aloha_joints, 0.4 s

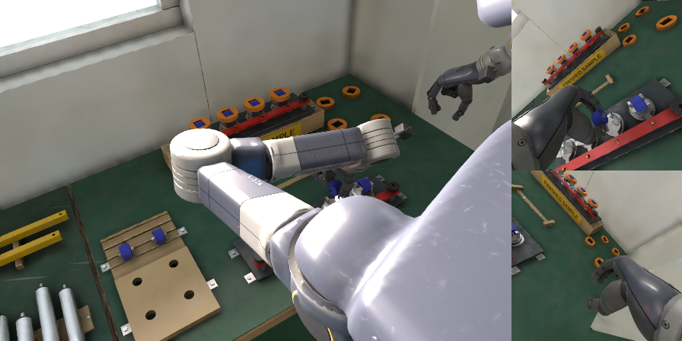R joints 96 73 -77 106 82 -70 -8, 420 -400 152, 0 1 -100, 97 25 0, 34, tips 15 22 125, 24 71 126, 6 71 125, -10 40 66, -21 39 59. L joints 4 86 -100 104 48 -89 104, 414 -58 98, 0 0 -100, -100 2 0, 28, tips 16 -26 124, 23 -69 125, 6 -69 125, -10 -43 56, -22 -42 51. Torso joints 593. Base. Camera -83 385 760, 66 -33 -68, -51 -86 -8
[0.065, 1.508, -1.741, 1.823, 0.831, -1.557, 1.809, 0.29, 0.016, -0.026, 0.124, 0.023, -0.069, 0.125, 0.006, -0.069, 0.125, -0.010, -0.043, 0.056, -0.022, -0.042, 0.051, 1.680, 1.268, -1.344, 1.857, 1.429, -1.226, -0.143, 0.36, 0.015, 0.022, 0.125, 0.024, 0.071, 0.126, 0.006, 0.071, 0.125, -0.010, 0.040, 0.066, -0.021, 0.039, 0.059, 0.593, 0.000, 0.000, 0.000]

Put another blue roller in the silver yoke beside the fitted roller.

[0.061, 1.491, -1.754, 1.814, 0.813, -1.548, 1.814, 0.14, 0.018, -0.047, 0.117, 0.022, -0.057, 0.122, 0.006, -0.059, 0.122, -0.010, -0.043, 0.056, -0.021, -0.041, 0.052, 1.680, 1.268, -1.344, 1.856, 1.429, -1.225, -0.144, 0.36, 0.015, 0.022, 0.125, 0.024, 0.071, 0.126, 0.006, 0.071, 0.125, -0.010, 0.040, 0.066, -0.021, 0.039, 0.059, 0.593, 0.000, 0.000, 0.000]
